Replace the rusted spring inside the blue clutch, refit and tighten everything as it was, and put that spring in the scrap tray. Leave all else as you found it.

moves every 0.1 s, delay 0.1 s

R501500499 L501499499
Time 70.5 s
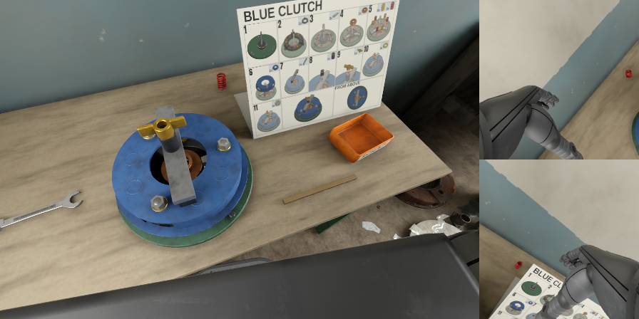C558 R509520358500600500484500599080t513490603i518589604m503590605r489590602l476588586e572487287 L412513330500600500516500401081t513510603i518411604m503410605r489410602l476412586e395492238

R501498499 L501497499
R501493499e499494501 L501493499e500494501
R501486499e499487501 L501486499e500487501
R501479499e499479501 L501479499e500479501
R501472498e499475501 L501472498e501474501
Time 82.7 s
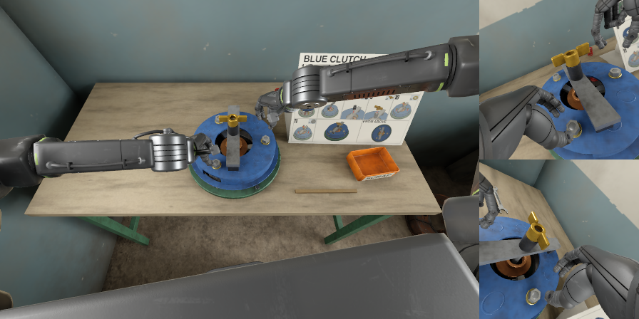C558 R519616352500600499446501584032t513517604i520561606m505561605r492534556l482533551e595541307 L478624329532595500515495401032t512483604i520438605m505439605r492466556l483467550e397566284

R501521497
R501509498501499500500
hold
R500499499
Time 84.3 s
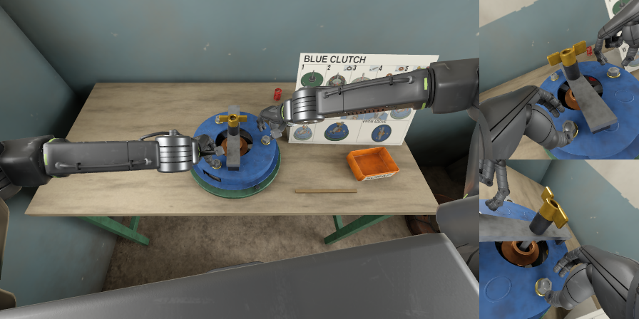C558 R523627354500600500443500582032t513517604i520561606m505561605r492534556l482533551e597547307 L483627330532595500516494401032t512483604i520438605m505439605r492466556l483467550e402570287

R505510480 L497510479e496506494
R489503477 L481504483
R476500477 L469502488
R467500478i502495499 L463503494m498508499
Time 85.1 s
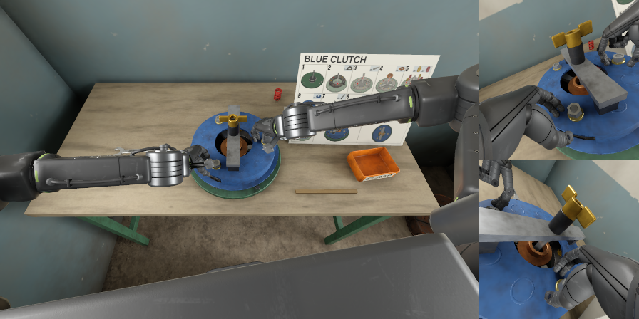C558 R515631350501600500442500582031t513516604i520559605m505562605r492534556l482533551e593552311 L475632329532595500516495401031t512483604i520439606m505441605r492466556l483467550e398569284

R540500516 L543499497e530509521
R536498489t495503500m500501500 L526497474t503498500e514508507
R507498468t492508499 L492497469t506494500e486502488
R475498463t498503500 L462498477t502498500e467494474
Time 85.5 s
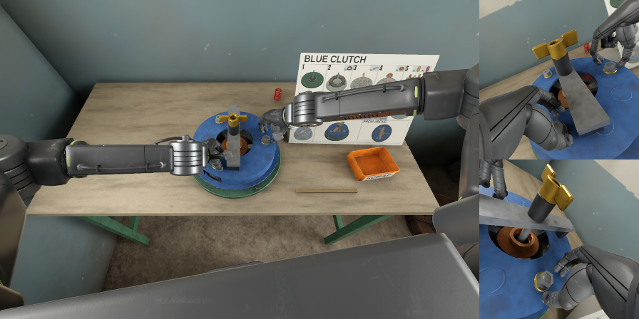C559 R524631353500600500442500582033t513516605i520561605m505562605r492534556l482533551e598550305 L485631328531595500516495401033t512484604i520439605m505438605r492466556l483467550e401571287

R459498484t500501500 L457500502e471489479
R462499507 L471503522m499508499
R492500527t500499500m501495499 L506501527m500503500
R524500533 L537500520m500501500
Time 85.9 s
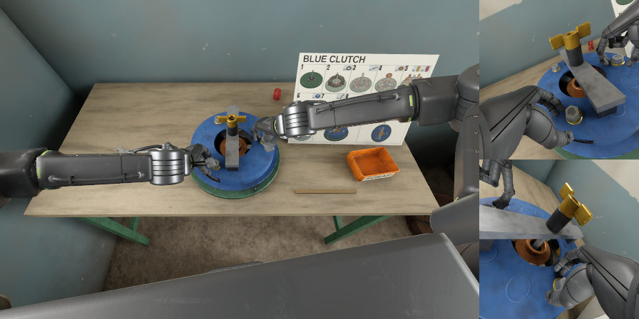C558 R515631350501600500442500582032t512518604i520562605m505562605r492534556l482533551e592552311 L475632330532595500516495401032t513483604i520438605m505439605r492466556l483467550e397569283

R541500514 L543498496m500499500e530508521
R538498489 L528497474e513506508
R509499470t492506499 L493498469t506495500
R475499464t498503499e494507504 L463498478t501499500
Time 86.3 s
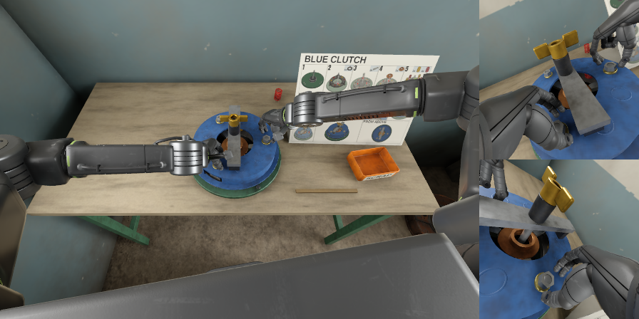C558 R525631353500600500443500582033t513515605i520561605m506561605r492534556l482533551e598551305 L485631328531595500516495401033t512484605i520439605m505438605r492466556l483467550e401571287

R458499484t499501500 L456500502
R461499507i501492500 L470502522m499508499
R492499527 L506501527m500503500e517497516
R525499533m500499500 L537500520m500501500
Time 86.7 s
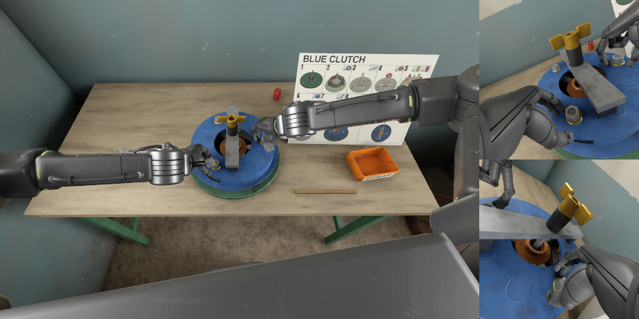C558 R515631350501600500443500582032t512517604i520562605m506562605r492534556l482533551e592552310 L475631330532595500516495401032t513483605i520438605m505438605r492466556l483467550e397569283

R542500514 L544498496
R538499488 L528497474
R508499469t492506500i500501500e515502489 L493497469t506495500e485501488
R475499463t498502500 L462498478t502498500e466491475
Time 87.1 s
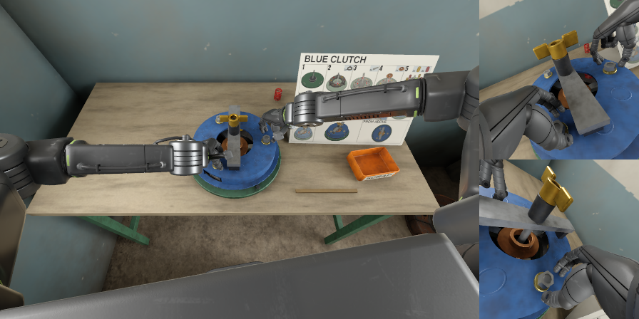C559 R525631353500600500443500582033t513516605i520561606m506561605r492534556l482533551e598551305 L485631328531595500516495401033t512484605i520439605m505439605r492466556l483467550e401571287

R458498484 L456500502t500499500
R461499507i501491499 L470502521m499509498
R491499527i501496499 L506501527i499505499
R524500534i500499500 L537500520m500501500e535505527
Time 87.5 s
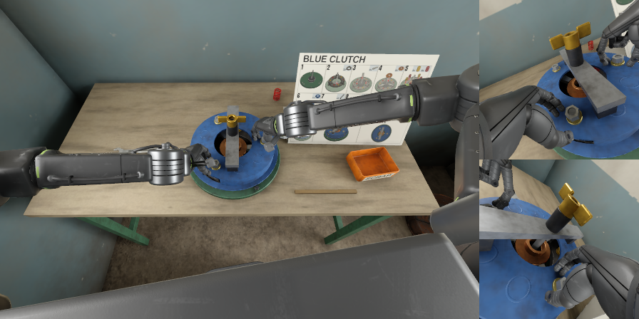C558 R515631350501600500443500582032t512517605i519562605m505562605r492534556l482533551e592552310 L475631329532595500516495401032t513483605i520438605m505439605r492466556l483467550e397568283

R541500514 L544499496m500499500e531508522
R538499489 L528497474i500499500e513506508
R509499469t492506499 L493497470t507495500
R476498464t498503499 L462498478t502499500
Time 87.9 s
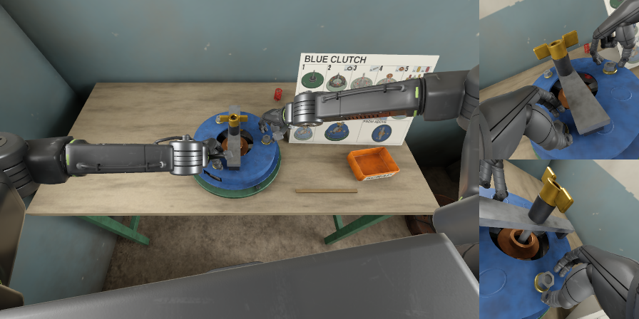C559 R524631353500600500443500582033t513516605i520561605m505561605r492534556l482533551e598551305 L485631328531595500516495401032t512484605i520439605m505438605r492466556l483467550e401570287

R459498484t499501500e476506517 L456500502
R461499507e468502522 L470502521t499500500m498508499
R491499527e483495512 L506501527i499505500
R524500533e501491500 L537500520i500502500m500501500
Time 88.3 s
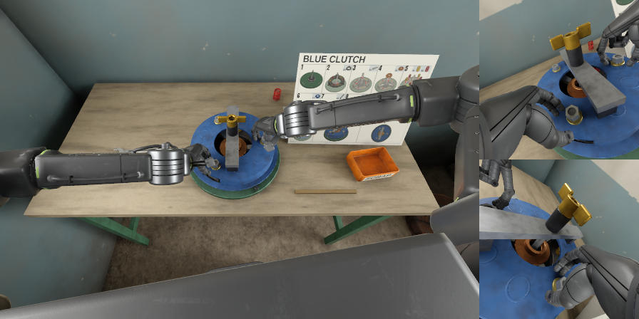C558 R515631350501600500442500582032t512517605i520562605m505562605r492534556l482533551e592552310 L475631329532595500516495401032t513483605i520438605m505438605r492466556l483467550e397568284

R541500514 L544498496e531508522
R538499488 L528497474t503499500e514507508
R509499470t492506499 L493497470t507495500e485500488
R476499464t498502499 L462498478t502498500i500499500e466493474
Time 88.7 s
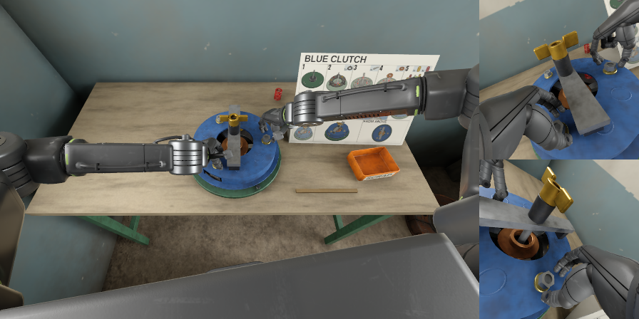C559 R524631353500600500443500582033t513516605i520562605m505561605r492534556l482533551e598550305 L485631328531595500516495401032t512484605i520439605m505439605r492466556l483467550e401570287

R459498484 L456500502e471489479
R461499507i501492499 L471502522t499500500i499501500m499508499e490491494
R491499527i501496499 L507501527i498504500m500502500e518498516
R524500533i501499500 L537500520e535505527
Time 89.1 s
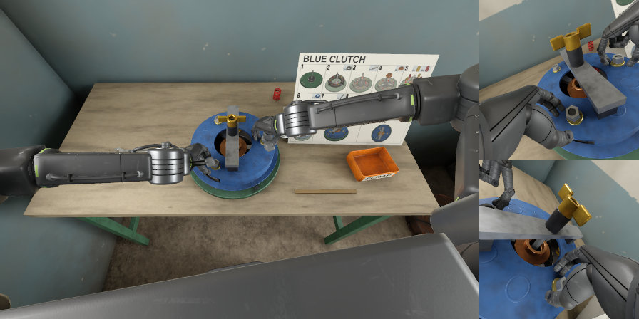C558 R515630350501600500442500582032t513517604i519561605m505562605r492534556l482533551e592551311 L475631330532595500516495401032t513483604i520438605m505439605r492466556l483467550e397567284

R541500514 L543498496e530509521
R538499489i500501500 L528496474e513508507
R509499470t492506500 L493498469t507495500i501500500e485501488
R476498464t497502500 L463499478t502498500
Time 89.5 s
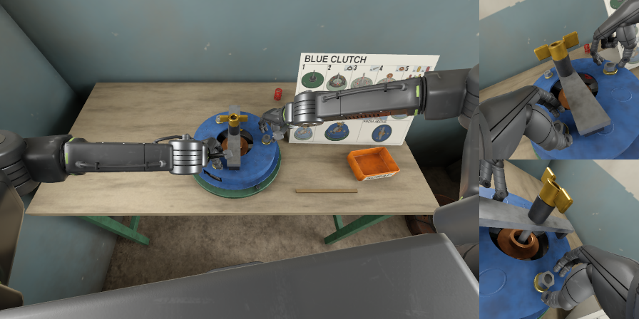C559 R524631353500600500443500582033t514516604i520561605m505561605r492534556l482533551e598550305 L485631328531595500516495401032t512484605i519439605m505439605r492466556l483467550e402569288

R458498484t499501500 L456500502t501500500
R461499507i501492500 L470502521m498508498
R491499526i500496500 L506501526i498505499
R524500533i500499500m500499500 L537500520i499501500e535503528
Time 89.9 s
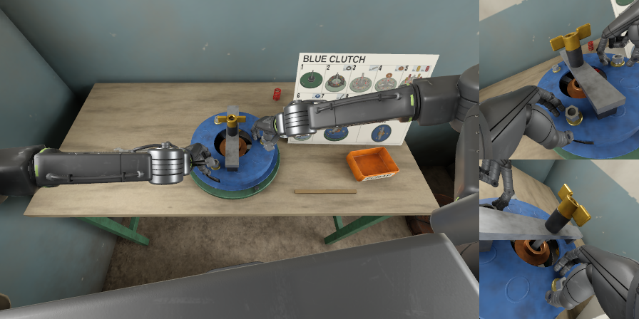C558 R515630350501600500442501582032t512517604i520562605m505562605r492534556l482533551e593552310 L475631329532595500516495401032t513483604i520438606m505439605r492466556l483467550e397567284

R541500514 L543498496m500499500
R538499489 L528497474
R509499470t491505500e516503488 L493498470t505495500
R476499464t497502500e496506503 L463498478t501498500
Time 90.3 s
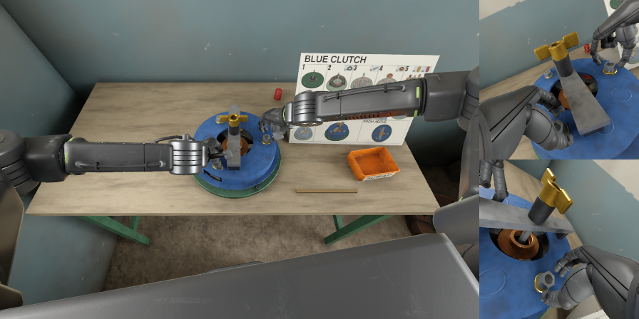C558 R524630353500600500443500582032t514516604i520561605m505561605r492534556l482533551e598551305 L485631328531595500516495401033t512484605i520438606m505438605r492466556l483467550e401569287

R459498484t499501500 L456500502m499503500
R461499507i501492500 L470502521m498509499
R492499527 L506501527i499505499m500503500e517497516
R524500533 L537500520i500501500e535503528
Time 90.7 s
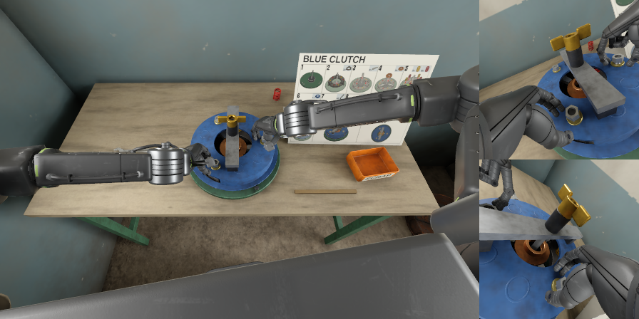C558 R515630350501600500442500582032t512517604i520562605m505562605r492534556l482533551e593552310 L475631329532595500516495401032t513483605i520438606m505439605r492466556l483467550e397567284

R541500514 L543498496m500499500e531506522
R538499488t494501500 L528496475e512507507
R509499470t489506500 L493497470t505495500e486502488
R476499464t497502500 L463499478t501499500e466495474
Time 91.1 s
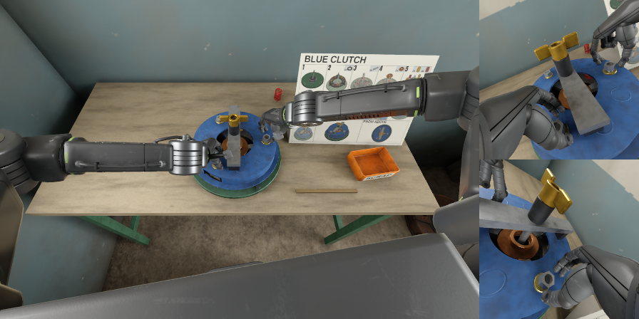C558 R524630353500600500443500582033t513516605i520561606m505562605r492534556l482533551e598551305 L485631328531595500516495401033t512484605i520438606m505438605r492466556l483467550e402569288

R458499484t500501500 L456501502m500503499e471489479
R462500508i501492499 L471502521m500508498
R494500526 L507501526i499505499m500502499
R524500532e502492499 L537500520500500502500i500501499
